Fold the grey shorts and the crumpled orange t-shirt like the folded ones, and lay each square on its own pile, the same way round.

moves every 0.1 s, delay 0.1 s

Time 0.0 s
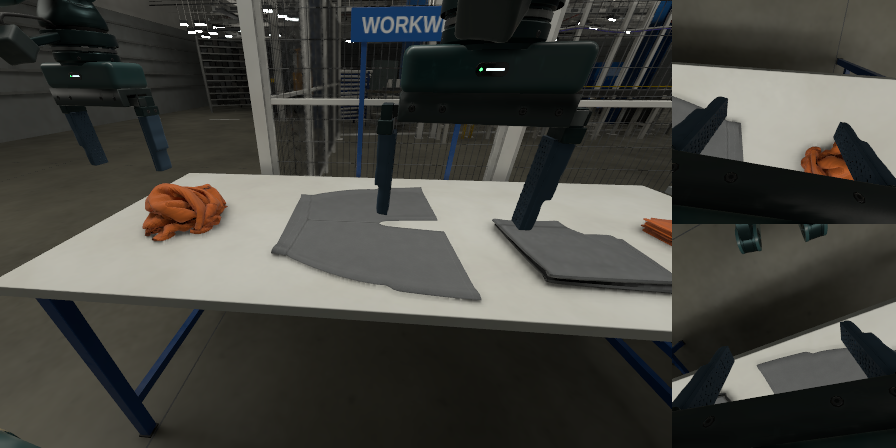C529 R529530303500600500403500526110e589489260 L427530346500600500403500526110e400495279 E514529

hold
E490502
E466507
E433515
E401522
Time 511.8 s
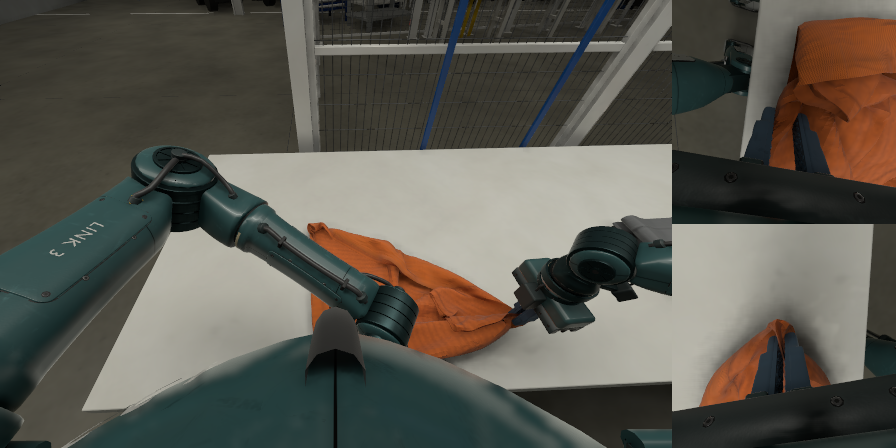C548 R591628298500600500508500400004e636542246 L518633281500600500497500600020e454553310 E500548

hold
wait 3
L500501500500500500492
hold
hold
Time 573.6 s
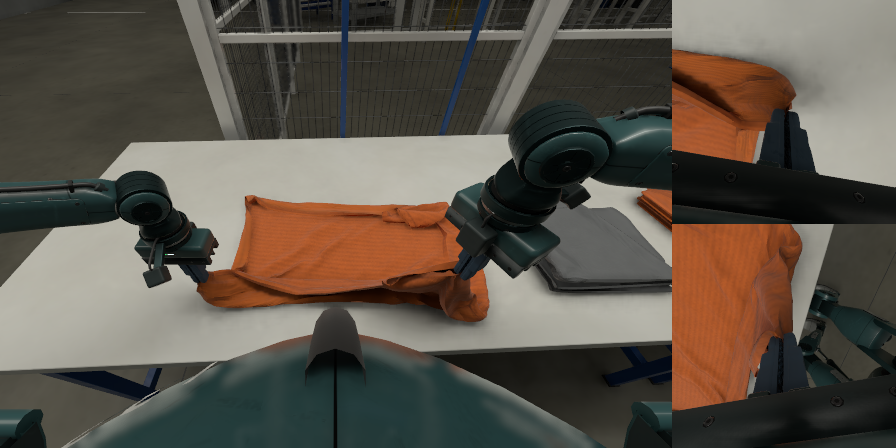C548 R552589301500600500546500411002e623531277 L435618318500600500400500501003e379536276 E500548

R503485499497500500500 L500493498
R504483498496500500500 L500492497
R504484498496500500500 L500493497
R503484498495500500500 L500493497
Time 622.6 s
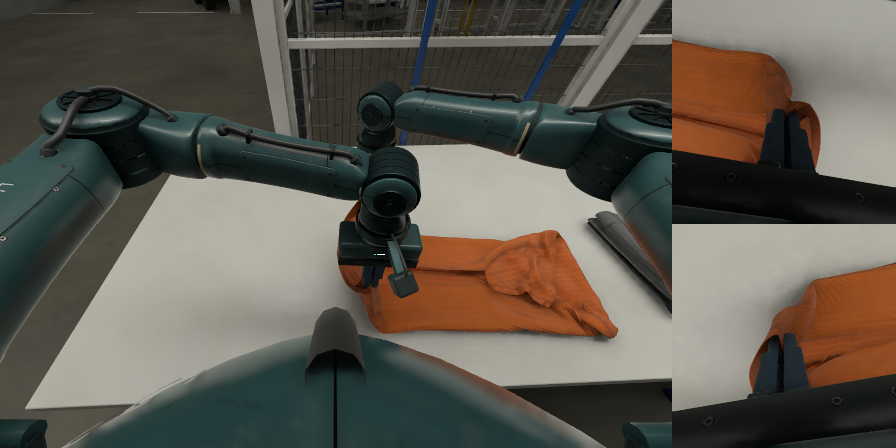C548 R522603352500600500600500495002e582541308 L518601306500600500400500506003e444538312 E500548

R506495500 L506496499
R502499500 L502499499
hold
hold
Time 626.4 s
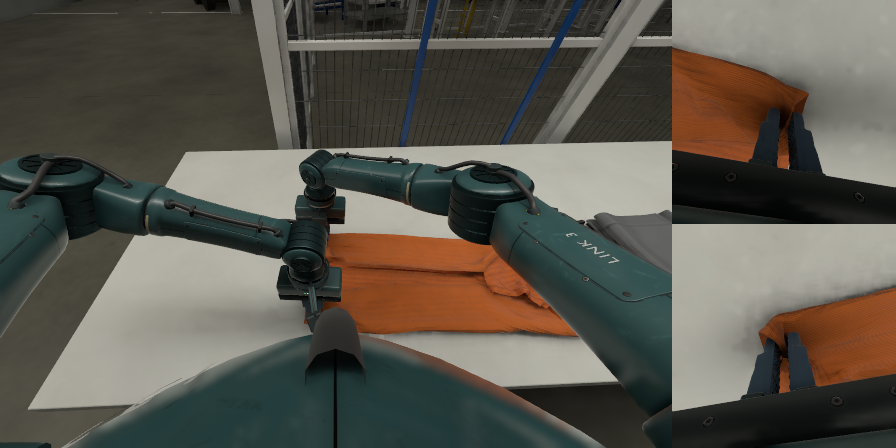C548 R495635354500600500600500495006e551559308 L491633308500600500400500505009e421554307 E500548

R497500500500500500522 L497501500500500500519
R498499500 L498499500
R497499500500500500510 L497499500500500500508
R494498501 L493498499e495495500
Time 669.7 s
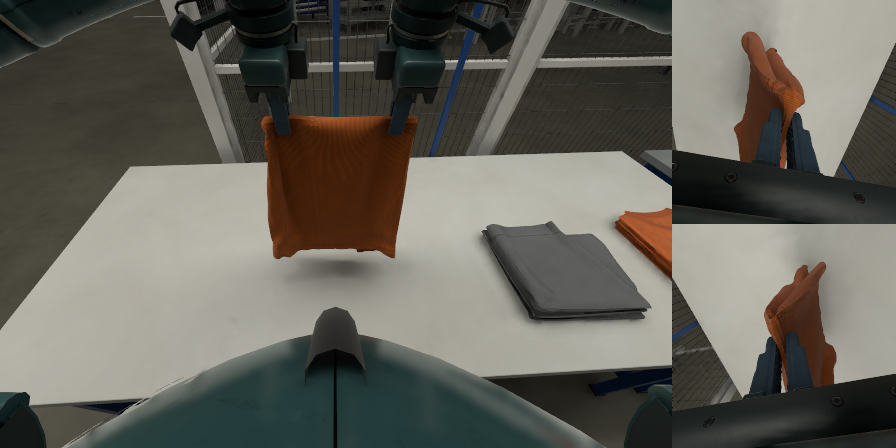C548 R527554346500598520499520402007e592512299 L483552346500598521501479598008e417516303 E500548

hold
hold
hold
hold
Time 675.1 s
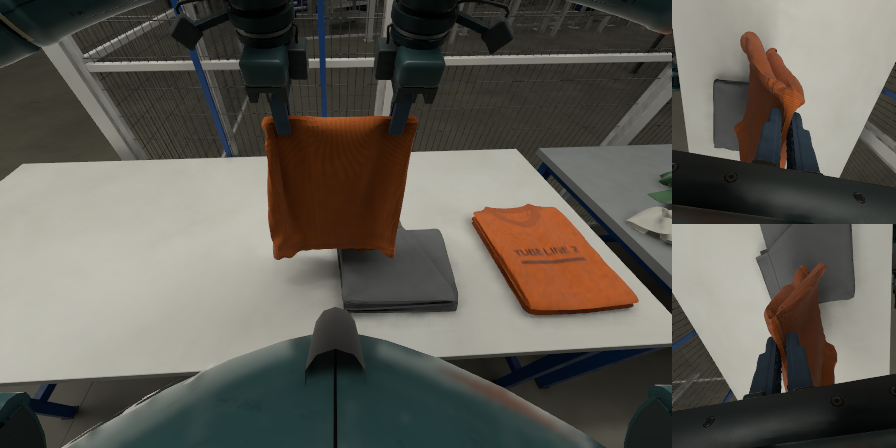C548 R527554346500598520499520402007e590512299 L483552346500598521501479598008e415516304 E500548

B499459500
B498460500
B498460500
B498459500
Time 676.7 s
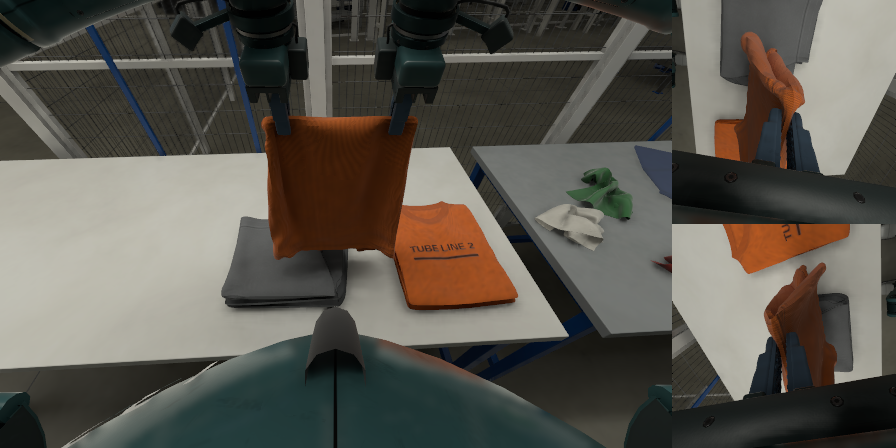C548 R527554346500598521499520402007e590512299 L483552346500598521501479598008e415516304 E500548

B499464500
B498464500
B498465500
B498467500
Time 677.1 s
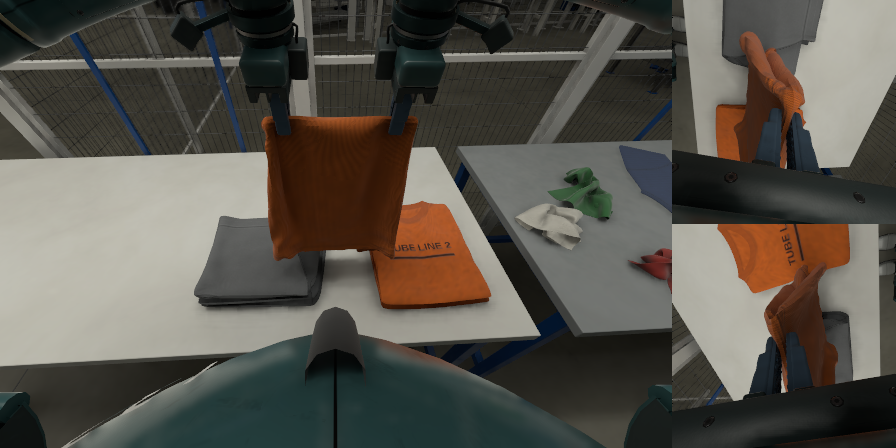C548 R527554346500598520499520402007e590512299 L483552346500598521501479598008e415516304 E500548

B499468500
B499468500
B499468500
B499469500
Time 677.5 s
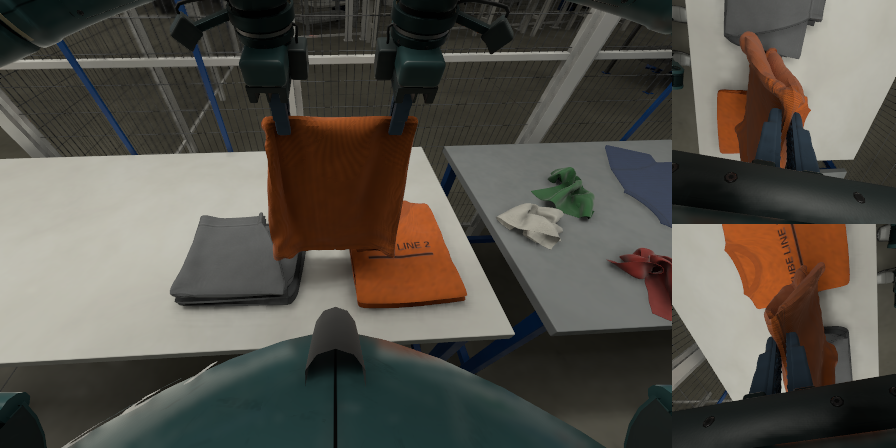C548 R527554346500598520499520402007e591512299 L483552346500598521501479598008e415516303 E500548

B499470500
B498472500
B498473500
B499474500
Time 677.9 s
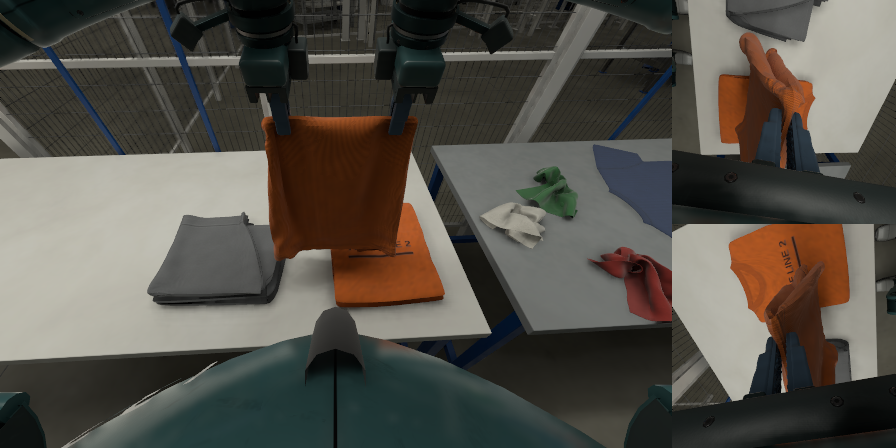C548 R527554346500598520499520402007e591512299 L483552346500598521501479598008e416516303 E500548

B499475500
B499476500
B499477500
B499478500
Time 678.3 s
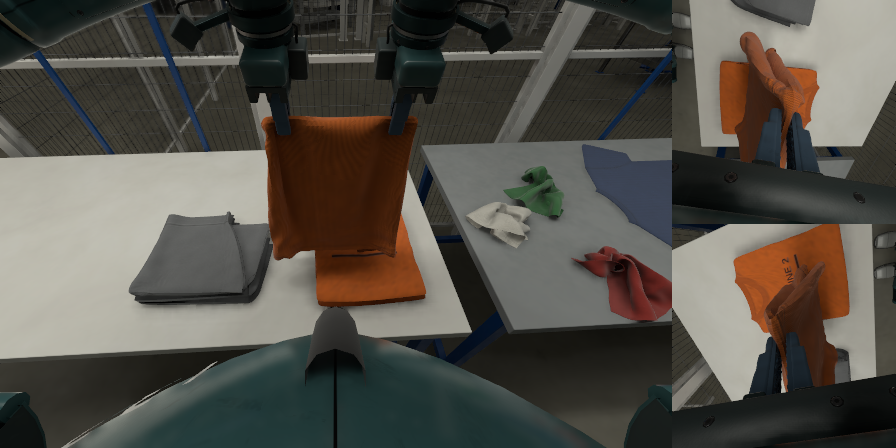C548 R527554346500598520499520402007e591512299 L483552346500598521501479598008e416516303 E500548

B499479500
B499480500
B499481500
B500483500
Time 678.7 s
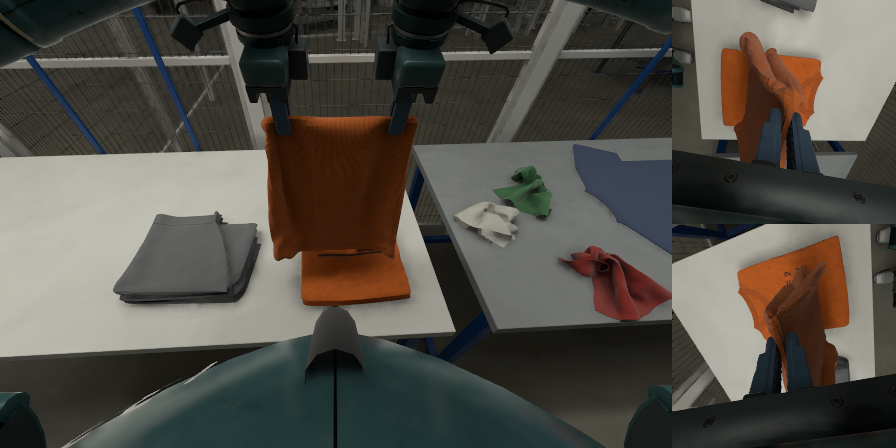C548 R527554346500598520499520402007e592512299 L483552346500598521501479598008e417516303 E500548

B500484500
B499486500
B499487500
B499488500
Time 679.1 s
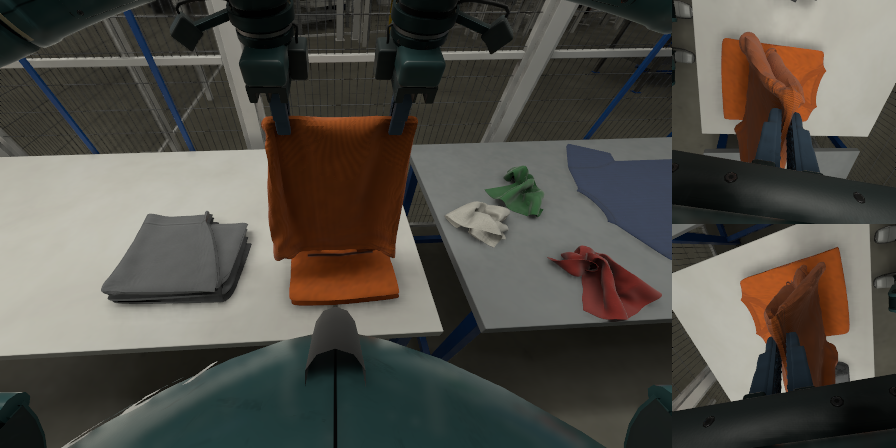C548 R527554346500598520499520402007e591512299 L483552346500598521501479598008e416516303 E500548

B500489500
B500491500
B500493500
B499494500
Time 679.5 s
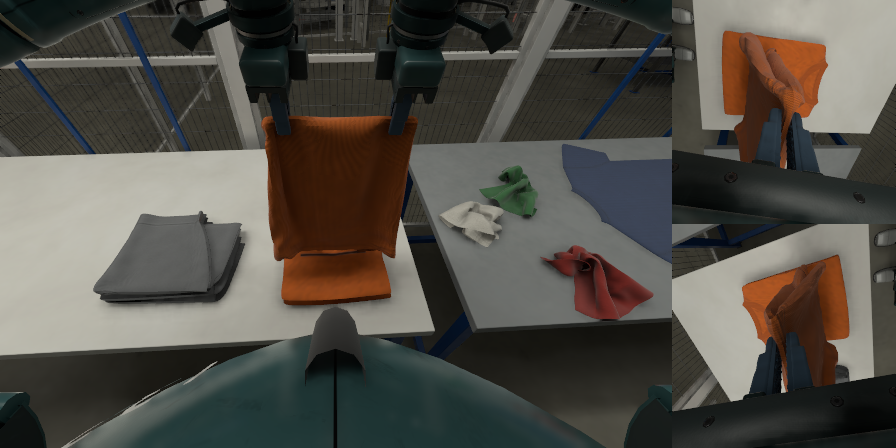C548 R527554346500598520499520402007e592512299 L483552346500598521501479598008e417516303 E500548

B500495500
B500496500
hold
hold
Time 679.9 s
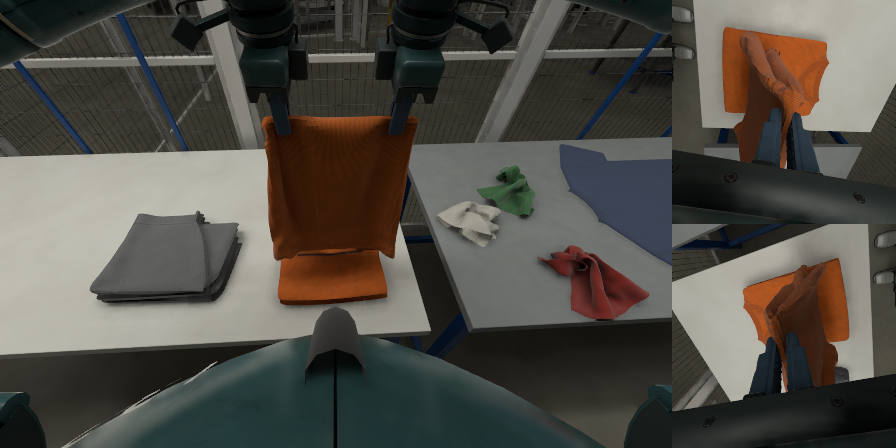C548 R527554346500598520499520402007e592512299 L483552346500598521501479598008e417516303 E500548

hold
hold
hold
hold
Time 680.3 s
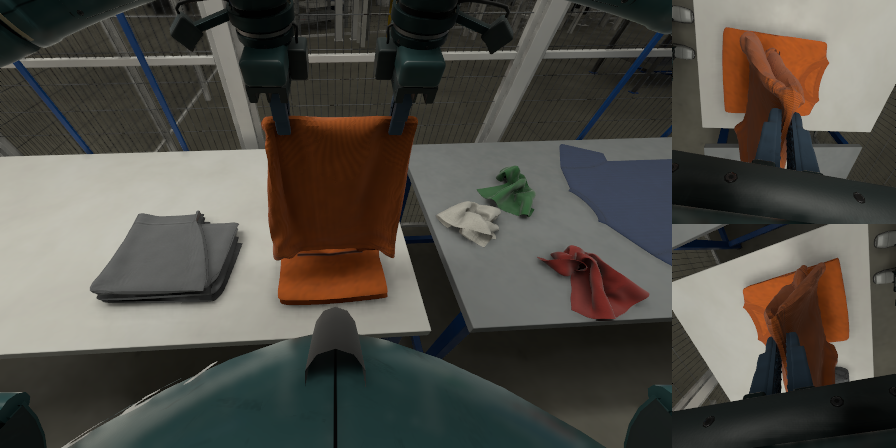C548 R527554346500598521499521402007e592512299 L483552346500598521501479598008e417516304 E500548

hold
hold
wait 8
R498500507502500500500 L498501507502500500500
R496501515503500500500 L496501514503500500500
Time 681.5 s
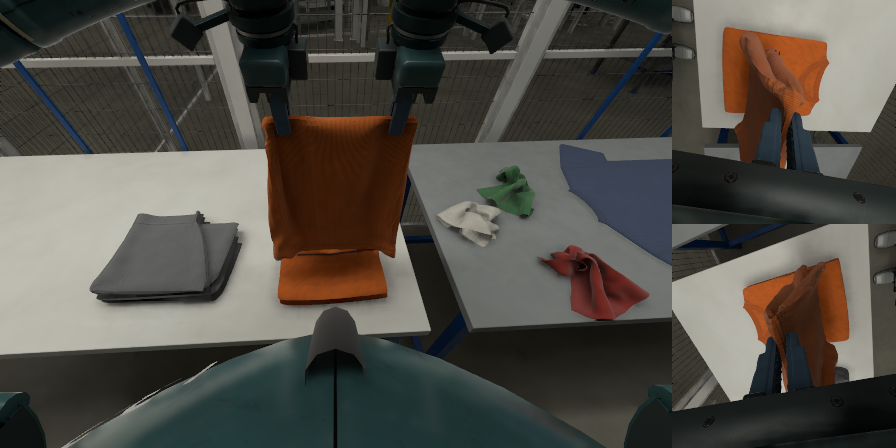C548 R527554346500598521499520402007e592512299 L483552346500598521501479598008e417516303 E500548

R495502519503500500500 L494502518503499500500
R494502520504499500500 L495502519504499500500
R494502520505499500500 L495503520505500500500
R495502521505500500500 L495503521505500500500
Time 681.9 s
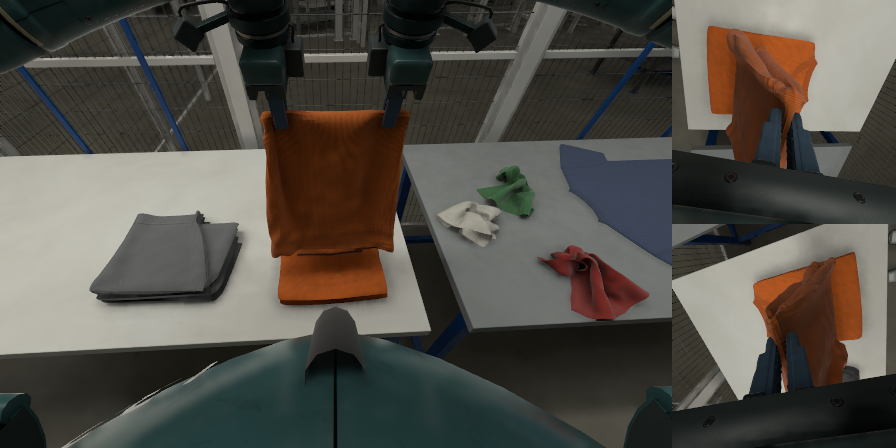C548 R525555354500597525500525403007e589513301 L481553353500597526499474597008e417517304 E500548

R495503523505500500500 L494503522505499500500
R494504526506499500500 L494504525505499500500
R494504527507499500500e489501504 L494505526506500500500
R494504528507499501500 L495505527507500500500
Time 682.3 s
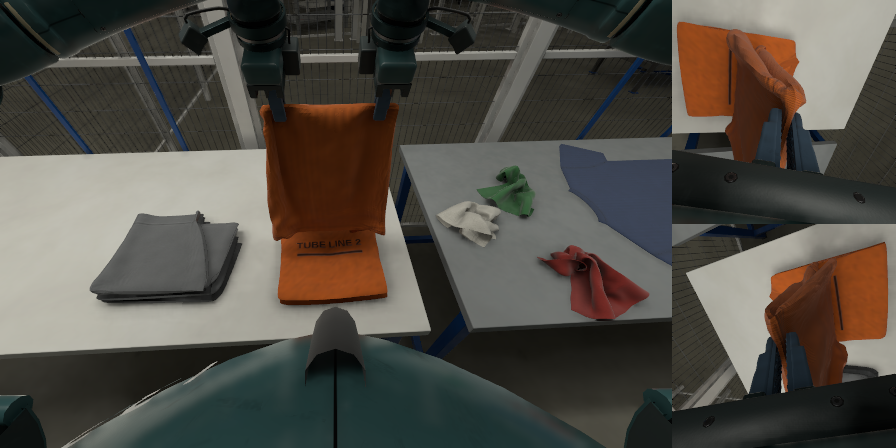C548 R523556364500595533501533405007e584515304 L479555363499594533498467594008e418519305 E500548

R495504529507499501500 L495505528507499500500
R496505530507499500500 L496506529506499500500e507502503
R497506530507499500500 L497507529507499501500
R497506530508499500500 L497506529508499501500
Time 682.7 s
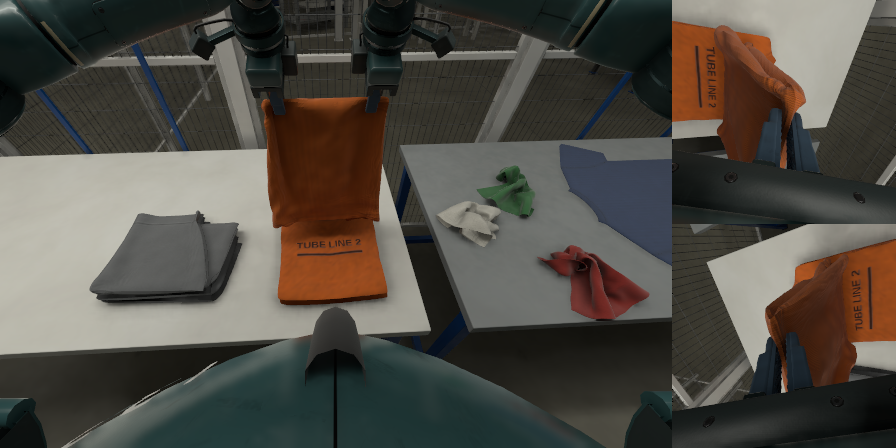C548 R521558375499591541502541409007e579517306 L477557374499591541498459591008e420521306 E500548

R497506529508500501500 L498507528508500500500
R497507528508500501500 L498507527508500500500
R498507527507500500500 L498507525507499500500
R499507525507500500500 L499507524507499500500
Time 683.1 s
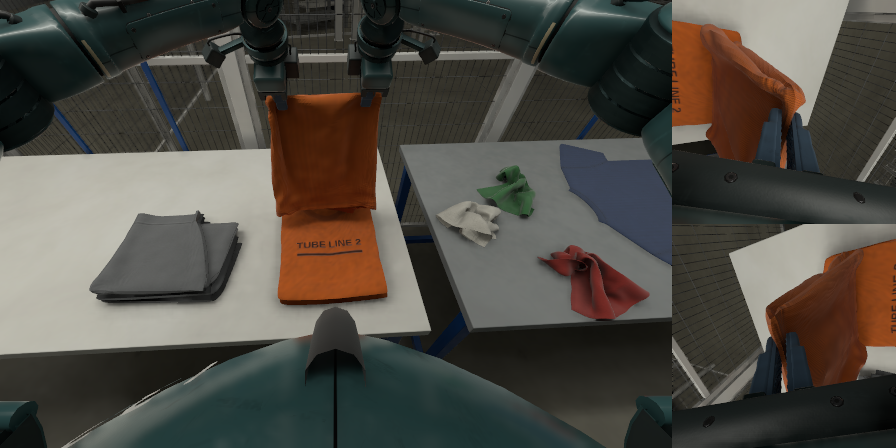C548 R520562390498586552503552414007e573521308 L475561389498586552497448585008e424524308 E500548

R499507523507499501500e490506504 L499508523506500501500
R499508522506499501500e491506502 L499507521506500501500
R498507520506500500500 L499506519506500500500
R499506518505500500500 L499506517505500500500
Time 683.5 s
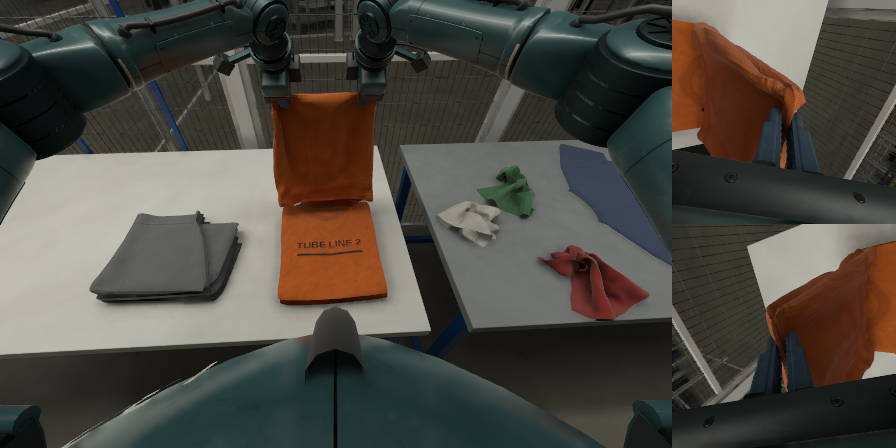C548 R519565401497581559504559420007e568524310 L475564399497580559497441580008e428527310 E500548

R499506517505500500500 L500506516505500500500
R501505516505500500500 L500506515505499500500
R500504509 L500503509
L500500503
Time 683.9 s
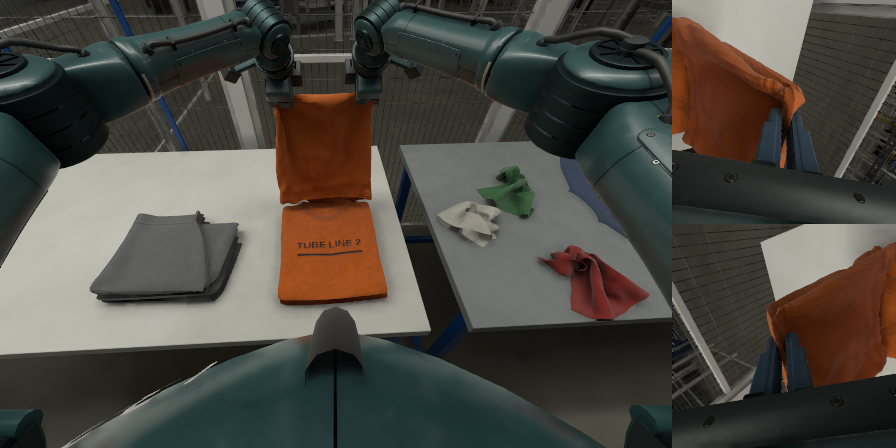C548 R519568408497576565504565424007e563528311 L475567406497576565496435576008e432530311 E500548

hold
hold
hold
hold
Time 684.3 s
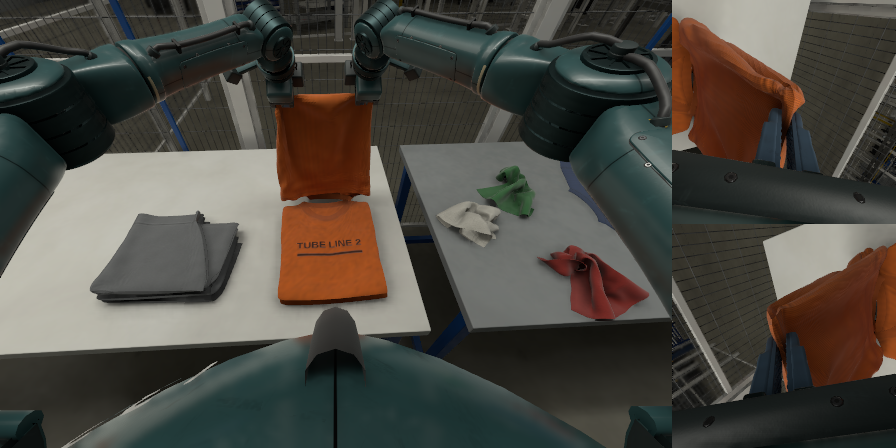C548 R519568409497576565504565424007e562529311 L475567407497576565496435575008e432531311 E500548

R500499500
hold
hold
hold
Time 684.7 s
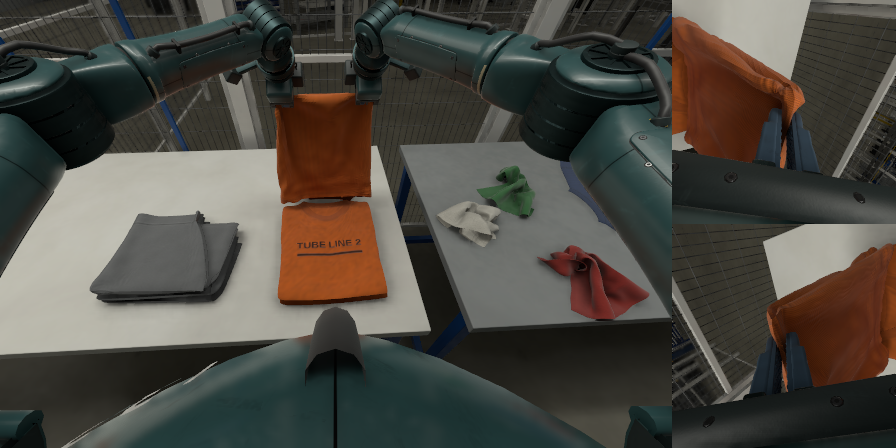C548 R519568409497576565504565424007e562529311 L475567407497576565496435575008e432531311 E500548

hold
hold
hold
hold
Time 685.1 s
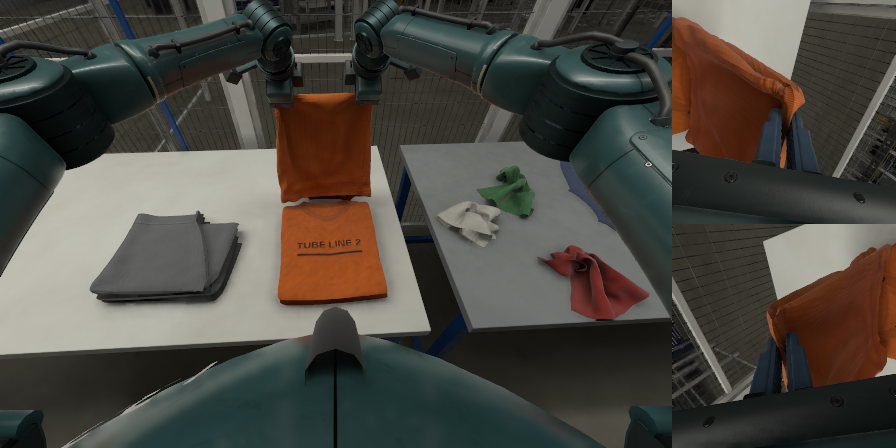C548 R519568409497576565504565424007e562529311 L475567407497576565496435575008e432531311 E500548

hold
hold
hold
hold
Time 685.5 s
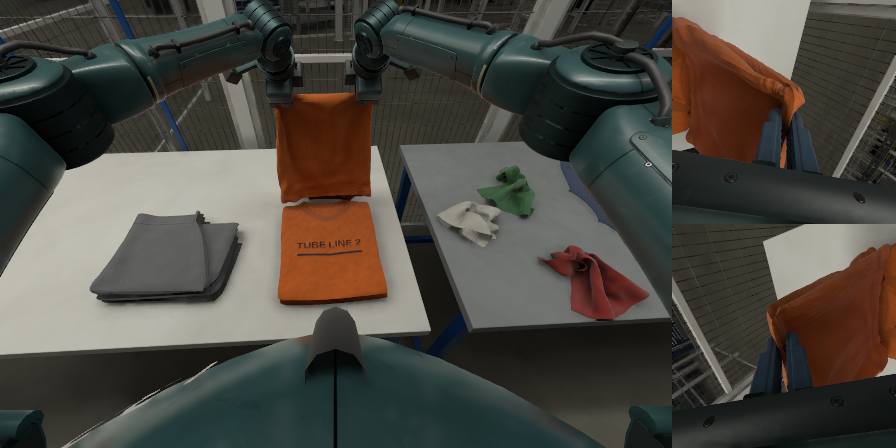C548 R519568409497576565504565424007e562529311 L475567407497576565496435575008e432531311 E500548

hold
R500505500502500501500 L500505499501500500500
R501510500 L501511499502500500500
R501513499502500500500 L501513499502500500500
R501512499502500500500 L501512499502500500500e496502499
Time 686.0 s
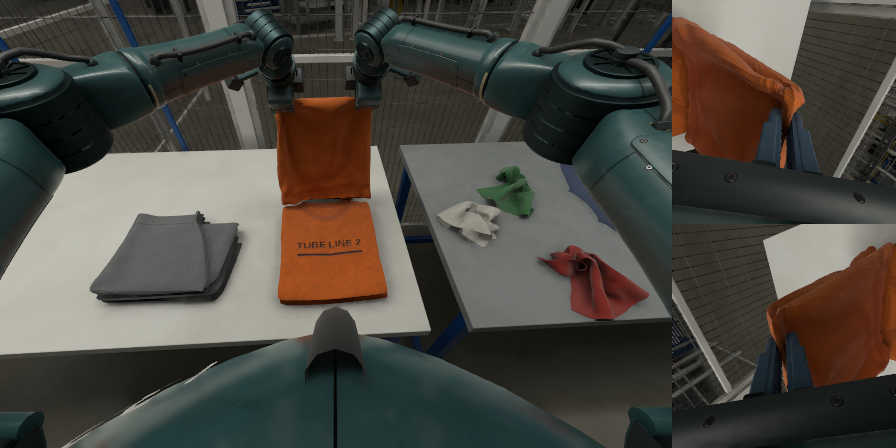C548 R519571409497574567504567426007e564530311 L475570407497574567496433574008e431532311 E500548

R501511498503500500500 L501511498503501500500
R501511498503500500500 L501510497
R501511497 L501511497502500500500
R501510496501500501500 L501511496
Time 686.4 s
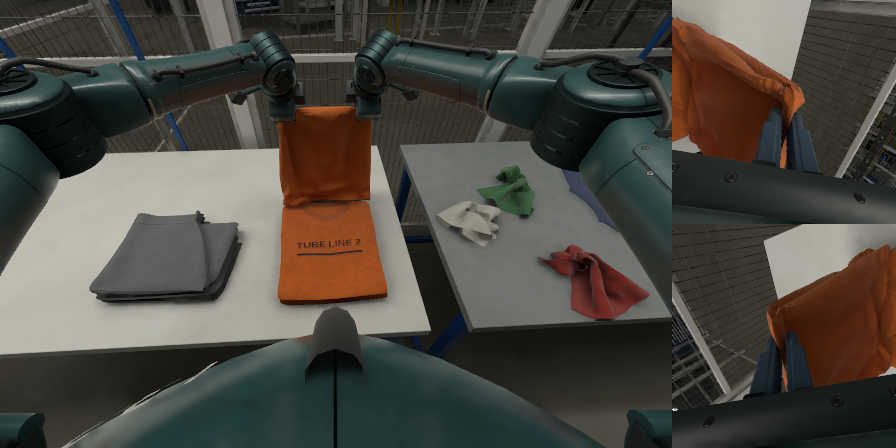C548 R520576408497572569504569428007e567532311 L475575406497572569496431572008e429533311 E500548

R501510494502500500500e509501499 L501511494501500500500
R501511493502500500500e508498499 L501511492502500500500
R500510491e509500499 L500510491
R500510489501500500500e511502498 L500510489501500501500
